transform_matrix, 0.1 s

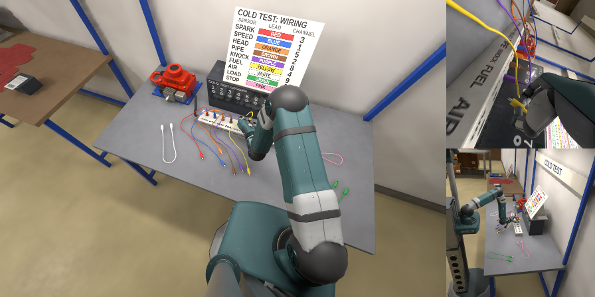R 595 271 96, 94 -11 -33, 19 96 22, 2, tips 18 34 107, 18 56 109, 6 46 62. Base. Head 21 61. Camera 1 196 840, 45 17 -88, 35 -94 0
matrix: -0.287 0.192 0.938 0.595 0.272 0.956 -0.113 0.271 -0.918 0.223 -0.327 0.096; gripper: 0.002; thumb: 0.018 0.034 0.107; index: 0.018 0.056 0.109; middle: 0.006 0.046 0.062
base: 0.000 0.000 0.000
head: 0.361 1.072

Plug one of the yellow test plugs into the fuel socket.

matrix: -0.296 0.176 0.939 0.592 0.187 0.974 -0.124 0.271 -0.937 0.139 -0.321 0.093; gripper: 0.000; thumb: 0.019 0.043 0.102; index: 0.020 0.046 0.103
